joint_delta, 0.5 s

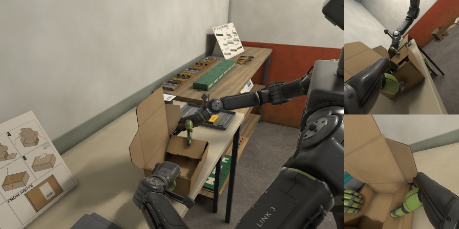R joints 43 47 -60 94 92 -25 36, 524 -82 74, -9 86 -51, 100 8 -4, 91, tips 16 -6 125, 21 101 125, 4 101 126, -12 100 122, -28 100 105. L joints 37 55 -56 100 122 -42 -80, 435 121 45, 17 -46 -87, -8 88 -48, 6, tips 16 -37 122, 21 -57 124, 4 -58 124, -12 -60 122, -27 -67 109. Torso joints 425. Base. Camera 113 716 638, 42 -79 -44, -88 -47 -2

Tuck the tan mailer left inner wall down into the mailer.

R495500500499503502485502t491497498i500499500m500500500r500500500l500500500 L539464495436506434477494t503476490i499510496m500505497r501506498l499508499 B500500500
